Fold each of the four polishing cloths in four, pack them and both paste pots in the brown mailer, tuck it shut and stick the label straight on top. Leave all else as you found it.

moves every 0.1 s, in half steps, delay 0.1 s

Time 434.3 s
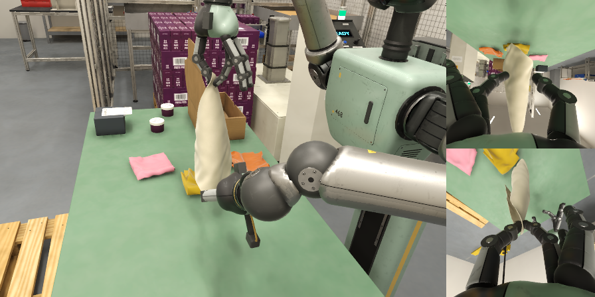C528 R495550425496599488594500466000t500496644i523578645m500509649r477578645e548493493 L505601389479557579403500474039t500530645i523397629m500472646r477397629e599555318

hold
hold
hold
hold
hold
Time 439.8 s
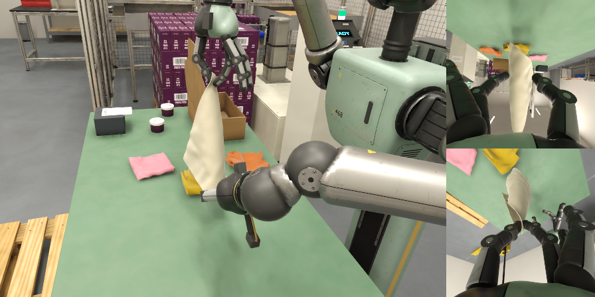C528 R495550425496599488594500466000t500496645i523578645m500508649r477578645e548493493 L505601389479557579403500474039t500530645i523397629m500472646r477397629e599555318

hold
hold
hold
hold
hold
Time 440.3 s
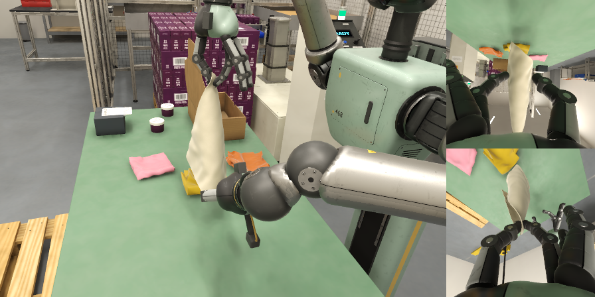C528 R495550425496599488594500466000t500496645i523578645m500508649r477578645e548493493 L505601389479557579403500474039t500530645i523397629m500472646r477397629e599555318

R503498503500494500500 L501498503500502500500
R505498504500486500500 L500498504500504500500
R507498505499476502500 L500496504500508500500
R506500507499468502500 L500496506500510500500
R506500507502466501500 L500496506500510500500
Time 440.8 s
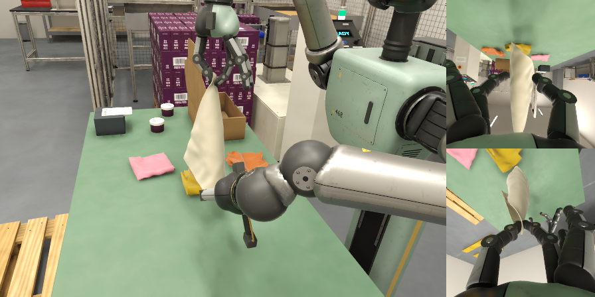C528 R496550425497599488598500479000t500496645i523578645m500508649r477578645e548493494 L505601389482557580402500478039t500530645i523397629m500472646r477397629e598555319

R507498505502466501500 L500496504500508500500
R507498503499466502500 L500494504500510500500
R507498505499466502500 L500494504500510500500
R504498506500466500500 L501496507500510500500
R505500504500468500500 L501496507500508500500
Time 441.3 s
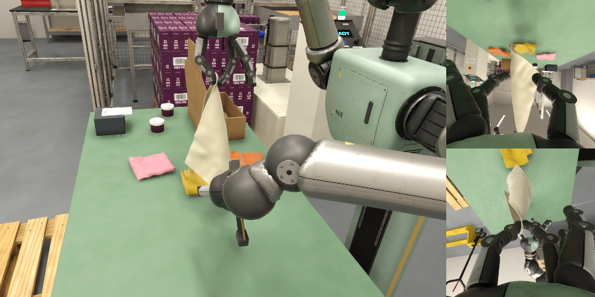C528 R497550426500599488599501511000t500496645i523578645m500508649r477578645e550491495 L504600390490557582401500487039t500530645i523397629m500472646r477397629e593552320

R507500503501468503500 L500496504500510500500
R507498505501466503500 L500496504500510500500
R507498505500466500500 L500496504500510500500
R507498505500466500500 L500494506500510500500
R506498507499466502500 L500496506500510500500
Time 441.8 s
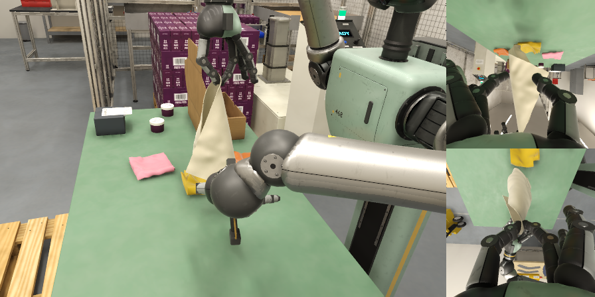C528 R498550426503599490591502542000t500496645i523578645m500508649r477578645e552490495 L504599391497557582400500496039t500530645i523397629m500472646r477397629e588550323

R507498505499466502500 L500496506500508500500
R507498505501468503500 L502496505500508500500
R507500505502466501500 L502496505500510500500
R507500505500466500500 L500496504500510500500
R505498504499466502500 L500496506500510500500
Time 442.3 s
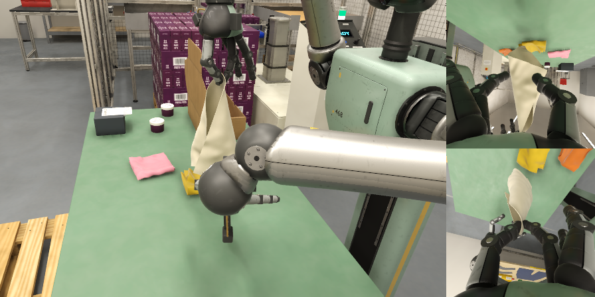C528 R500550426505600492573502569000t500496645i523578645m500508649r477578645e555489494 L504599391504556582400500505039t500530645i523397629m500472646r477397629e584547326

R504498506499466502500 L500496506500510500500
R507498505500468500500 L501494507500510500500
R509500504502466501500 L500496506500510500500
R507502505502466501500 L500496506500510500500
R507500505499466502500 L500496504500510500500
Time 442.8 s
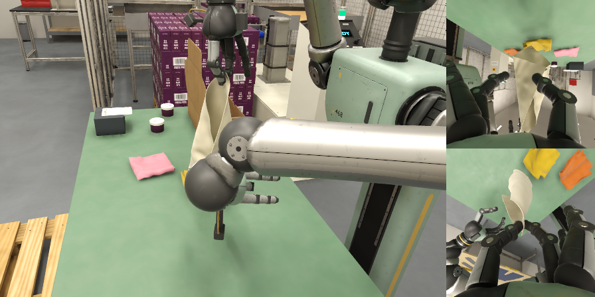C528 R501550427506600494547502588000t500497644i523578645m500509649r477578645e557489494 L504598392512556582401500515039t500530645i523397629m500472646r477397629e578544330

R507500505501468503500 L500496506500510500500
R507498505502468501500 L500496506500508500500
R507496503502468501500m500455466 L502494505500508500500
R507498503499466502500 L502496505500510500500
R507500505499466502500 L501496507500510500500
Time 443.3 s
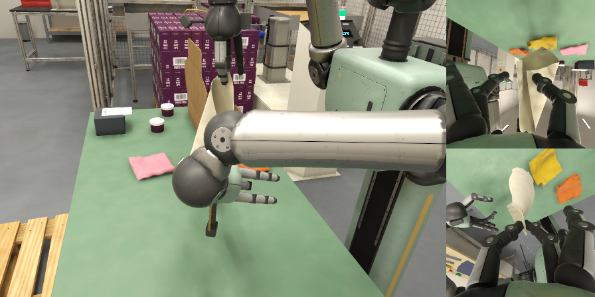C528 R502550427507600497518502598000t500497644i523578645m500509649r477578645e559488493 L504597393519556581403500523039t500530645i523397629m500472646r477397629e573540334

R506498507500466500500 L500496506500510500500
R507498505502466501500 L500496506500510500500
R507500503501466503500 L500496506499510502500
R507500505499466502500 L502496505499510502500
R505500509500468500500 L502496505500510500500
